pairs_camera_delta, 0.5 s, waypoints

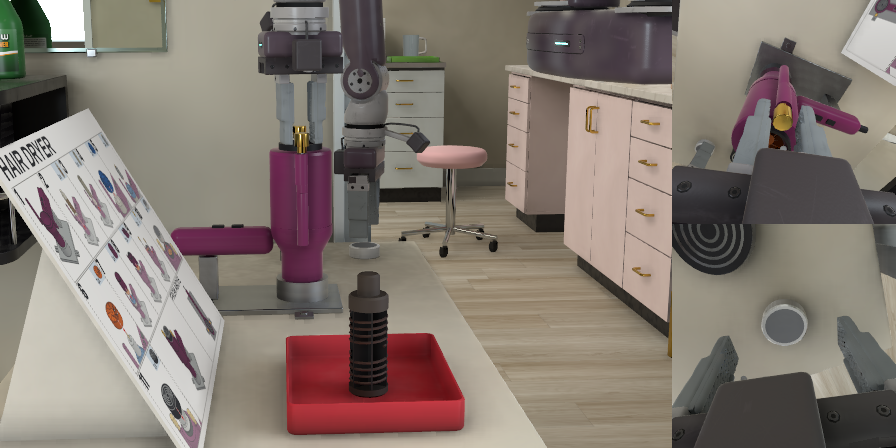R 44 -1 1556, 0 98 20, 19 -20 96, 94. L -43 -111 1217, 0 98 20, -97 6 -25, 26. Base. Camera 361, 0 -98 -20

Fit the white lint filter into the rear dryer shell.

R: position x=+0 y=+0 z=-1 | L: position x=+0 y=-1 z=+0 rotation rx=+0.0 ry=+0.0 rz=+0.1 grip=-26 | base forward=+0 left=+0 turn_left=+0.0
